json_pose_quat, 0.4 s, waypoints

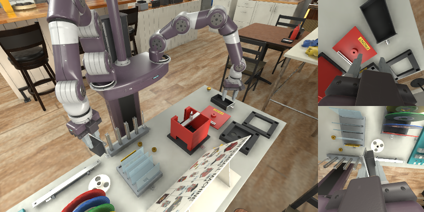R 304 -379 282, -1 0 -100, 27 -96 0, 26. L 439 411 134, -1 -1 -100, 72 69 -1, 51. Base. Camera 764 -455 772, -57 51 -64, 68 73 -2
{"right": {"position": [0.304, -0.379, 0.282], "rotation": [0.002, -0.990, -0.138, 0.003], "gripper": 0.026}, "left": {"position": [0.439, 0.411, 0.134], "rotation": [0.001, -0.391, -0.921, 0.004], "gripper": 0.051}, "base": [0.000, 0.000, 0.000]}

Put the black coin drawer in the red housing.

{"right": {"position": [0.304, -0.378, 0.284], "gripper": 0.000}, "left": {"position": [0.451, 0.470, 0.105], "rotation": [0.000, -0.140, -0.990, 0.000], "gripper": 0.044}, "base": [0.000, 0.000, -0.001]}
